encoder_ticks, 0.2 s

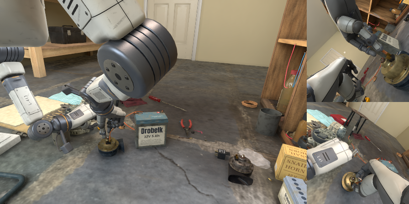R joints 36 17 -110 92 -7 -43 78, 230 95 97, -9 11 -99, 70 72 2, 9, tips 14 30 124, 15 64 126, 7 43 74, -10 41 65, -22 39 59. L joints -23 10 -43 55 -111 -82 128, 229 205 85, 60 51 -62, -71 -2 -71, 11, tips 17 -29 107, 18 -65 108, 6 -44 74, -10 -41 66, -21 -39 60. Torso joints 20. Camera 116 -474 441, 43 83 -37, 89 -44 4
2457,2236,799,3093,1971,1560,2934,9,14,30,124,15,64,126,7,43,74,-10,41,65,-22,39,59,1789,2166,1562,2671,789,1114,3500,11,17,-29,107,18,-65,108,6,-44,74,-10,-41,66,-21,-39,60,20

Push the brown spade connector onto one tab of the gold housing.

2462,2241,800,3089,1975,1569,2932,8,15,31,124,15,64,126,7,43,74,-10,41,65,-21,40,59,1790,2166,1562,2671,789,1114,3500,11,17,-29,107,19,-65,108,6,-44,74,-10,-40,66,-22,-39,59,20
